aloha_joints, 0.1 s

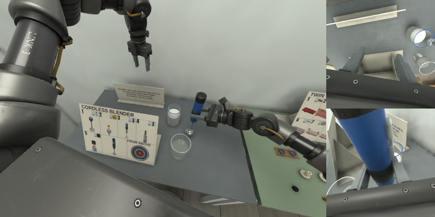R joints 62 31 -82 94 -23 10 -121, 550 21 224, 12 93 -35, 99 -13 0, 44. L joints 121 25 -135 69 -71 37 -62, 628 351 372, 0 0 -100, -20 -98 0, 64. Torso joints 916. Base. Head 22 50. Camera 123 28 727, 59 24 -77, 37 -93 0
[2.115, 0.438, -2.358, 1.212, -1.243, 0.639, -1.084, 0.58, 1.080, 0.545, -1.433, 1.647, -0.396, 0.179, -2.116, 0.40, 0.916, 0.000, 0.000, 0.000, 0.383, 0.874]

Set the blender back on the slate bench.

[2.116, 0.439, -2.356, 1.216, -1.243, 0.637, -1.082, 0.58, 1.062, 0.540, -1.441, 1.628, -0.383, 0.187, -2.137, 0.31, 0.916, 0.000, 0.000, 0.000, 0.382, 0.874]
